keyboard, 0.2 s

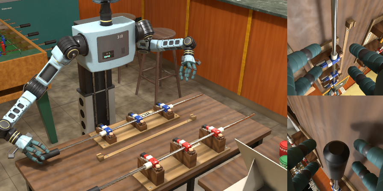R -451 1022 1301, 81 55 -21, -38 77 51, 49, tips 19 -33 131, 19 33 131, -19 33 131, -19 -33 131. L 260 920 1923, -10 71 -70, 50 -57 -65, 37, tips 19 27 132, 19 -27 131, -19 -27 131, -19 27 131. Base. Camera 1922, 0 48 88, 100 0 0

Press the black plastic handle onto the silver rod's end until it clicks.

R> a12 r16 w10
